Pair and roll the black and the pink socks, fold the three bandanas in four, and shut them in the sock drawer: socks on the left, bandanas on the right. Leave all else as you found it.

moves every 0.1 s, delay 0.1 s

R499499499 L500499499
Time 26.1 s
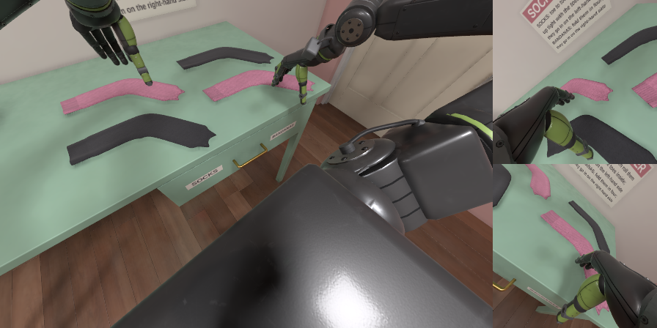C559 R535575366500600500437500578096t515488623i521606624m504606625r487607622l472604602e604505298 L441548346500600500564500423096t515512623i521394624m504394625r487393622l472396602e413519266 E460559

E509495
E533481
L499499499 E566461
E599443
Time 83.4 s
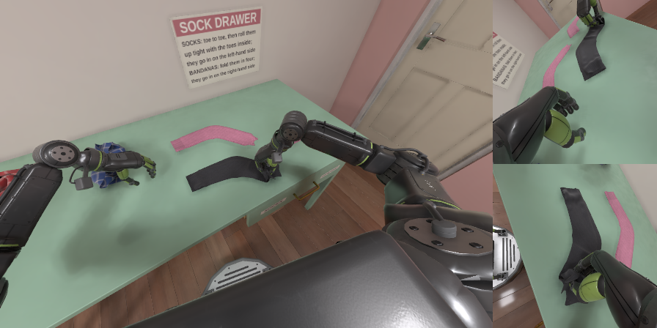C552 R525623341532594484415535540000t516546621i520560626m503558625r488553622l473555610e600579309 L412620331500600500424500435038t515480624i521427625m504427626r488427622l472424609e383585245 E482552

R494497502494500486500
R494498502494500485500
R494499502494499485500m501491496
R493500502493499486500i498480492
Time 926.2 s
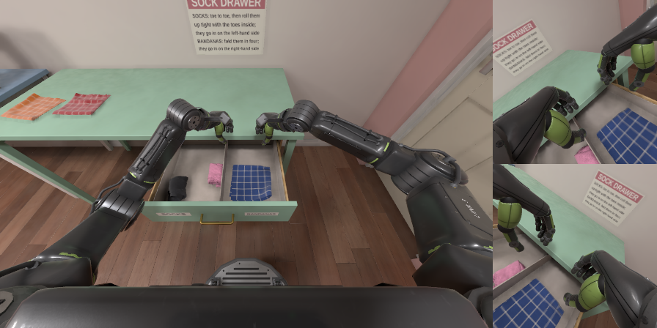C552 R518604369478597508473486595041t515519624i521575625m504575625r487575622l473578609e600570300 L484604369522597508472514405041t515481624i521425625m504425625r488425622l472423610e422597293 E500552

B506535500
B506539500
B506543500
B507547500
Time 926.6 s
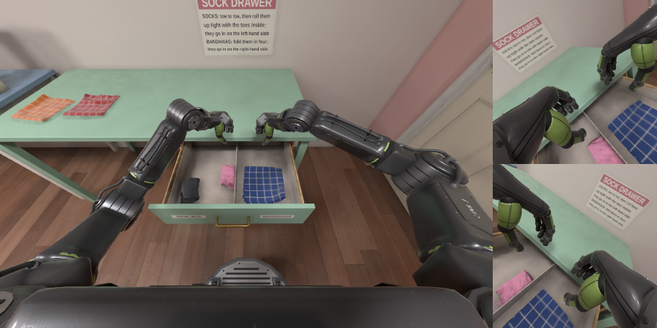C552 R518604369478597508473486595041t515519624i521575625m504575625r487575622l473578609e601570299 L484604369522597508472514405041t515481624i521425625m504425625r488425622l472423610e423597293 E500552

B508551500
B509554500
B509557500
B509560500
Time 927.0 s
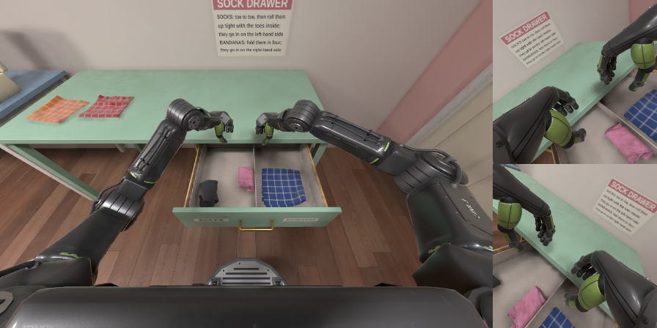C552 R518603369478597509473486595041t515519624i521575625m504575625r487575622l473578609e602570299 L484603369522597508472514405041t515481624i521425625m504425625r488425622l472423610e424597293 E500552

B509563500
B510565500
B511566500
B511568500
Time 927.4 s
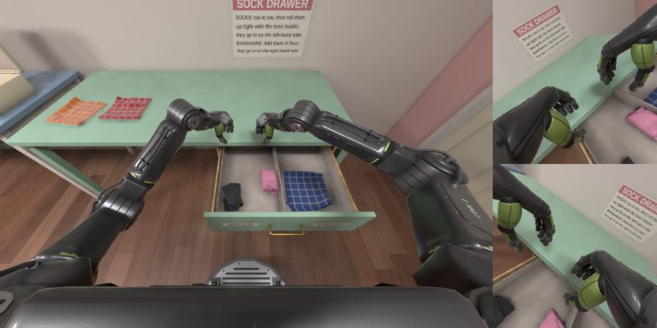C552 R518603369478597509473485595041t515519624i521575625m504575625r487575622l473578609e603570299 L485603369522597508472515405041t515481624i521425625m504425625r488425622l472423610e425597293 E500552

B511570499
B511571499
B511571500
B511571500
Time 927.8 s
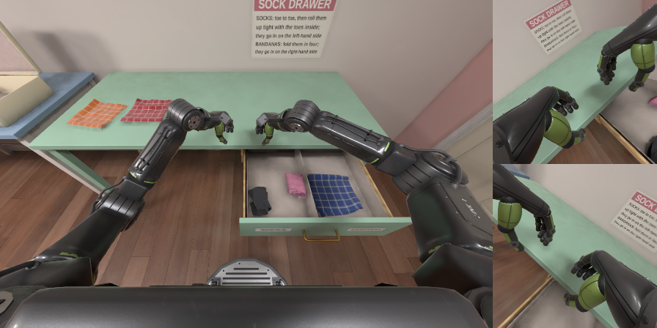C552 R518604369478597508473486595041t515519624i521575625m504575625r487575622l473578609e603570299 L485603369522597508472514405041t515481624i521425625m504425625r488425622l472423610e425597293 E500552

B511571500
B511571500
B510570500
R500499499 B510569500
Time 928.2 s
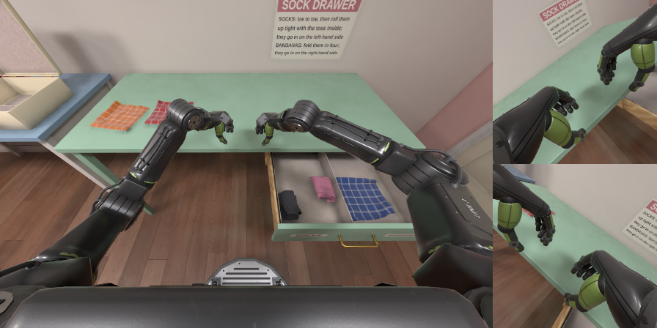C552 R518604369478597508473486595041t515519624i521575625m504575625r487575622l473578609e603570299 L485603369522597508472514405041t515481624i521425625m504425625r488425622l472423610e425597292 E500552

B510568500
B511566500
B510564500
B510561500
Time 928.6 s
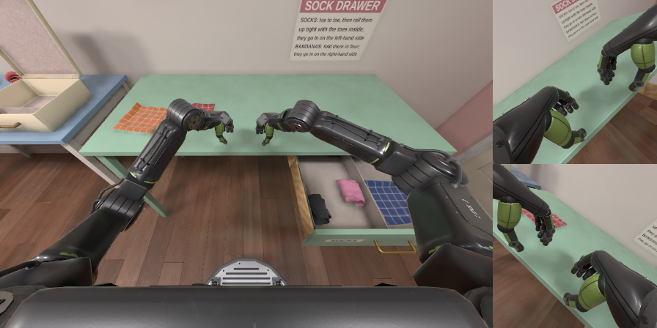C552 R518603369478597509473486595041t515519624i521575625m504575625r487575622l473578609e603570299 L485603369523597508472515405041t515481624i521425625m504425625r488425622l472423610e425597293 E500552

B509559500
B508556500
B508553500
B508549500
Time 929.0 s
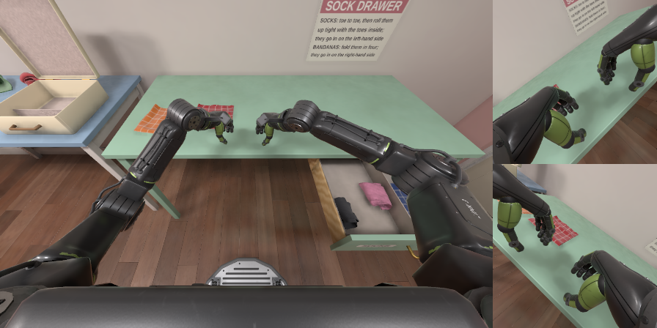C552 R518604369478597508473486595041t515519624i521575625m504575625r487575622l473578609e602570299 L485603369523597508472515405041t515481624i521425625m504425625r488425622l472423610e424597293 E500552

B507545500
B506541500
B506538500
B505534500
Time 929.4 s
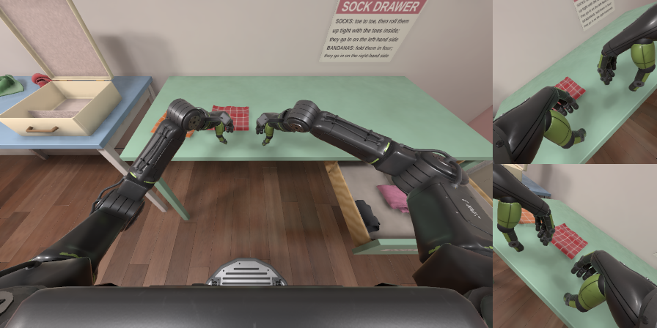C552 R518604369478597508473486595041t515519624i521575625m504575625r487575622l473578609e600570300 L485604369523597508472514405041t515481624i521425625m504425625r488425622l472423610e422597293 E500552

B504529499
B504524500
B503519500
B502514500
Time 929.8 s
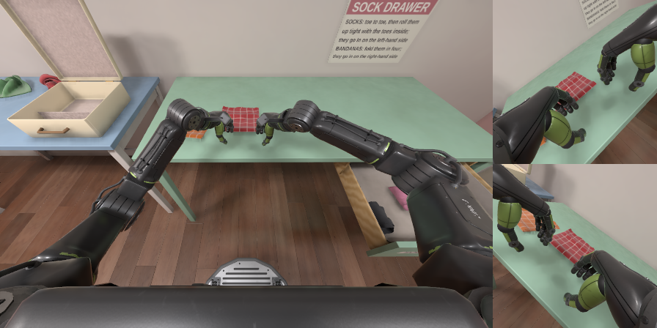C552 R518603369478597509473486595041t515519624i521575625m504575625r487575622l473578609e601570299 L485603369523597508472515405041t515481624i521425625m504425625r488425622l472423610e423597293 E500552

B502510500
hold
hold
hold
